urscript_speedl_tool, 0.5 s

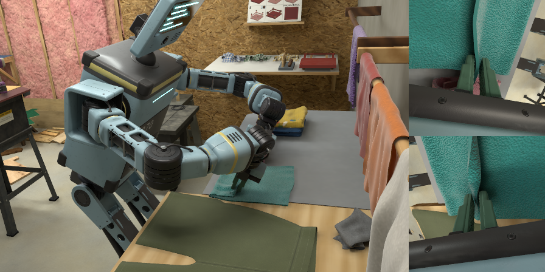R 64 639 1121, -32 89 33, 88 40 -25, 10. L 123 638 1309, -44 89 -11, -88 -40 26, 10. Base. Camera 1512, -3 38 93, 100 7 0

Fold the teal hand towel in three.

speedl(in_tool([0.001, 0.002, -0.003, -0.14, 0.00, -0.02]), a=5) # right
rq_move(197) # right
speedl(in_tool([0.001, -0.003, -0.002, 0.13, 0.00, 0.03]), a=5) # left
rq_move(199) # left
set_base([0.000, 0.000, 0.000])
